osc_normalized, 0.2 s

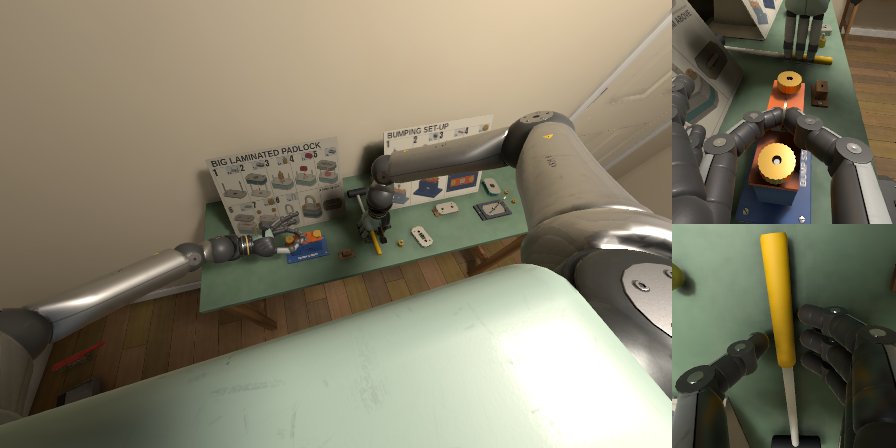R 464 -264 878, 1 -6 -100, 5 100 -6, 26, tips 0 -22 145, 23 20 146, 0 22 147, -23 22 146. L 482 -3 955, 7 -95 -31, -100 -6 -3, 0, tips 0 7 144, 23 -78 145, 0 -6 146, -23 -78 145. Base. Head -16 58. Camera 121 -20 1600, 50 -15 -85, -28 -96 0

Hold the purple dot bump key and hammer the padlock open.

[-0.004, -0.005, -0.006, 0.056, -0.040, 0.023, 0.57, 0.000, 0.000, 0.000, 0.000, 0.000, 0.000, 0.000, 0.000, 0.000, 0.000, 0.000, 0.000, 0.000, 0.000, 0.000, 0.000, 0.000, 0.000, 1.00, 0.000, 0.000, 0.000, 0.000, 0.000, 0.000, 0.000, 0.000, 0.000, 0.000, 0.000, 0.000, 0.000, 0.000, 0.000, 0.000, 0.000]
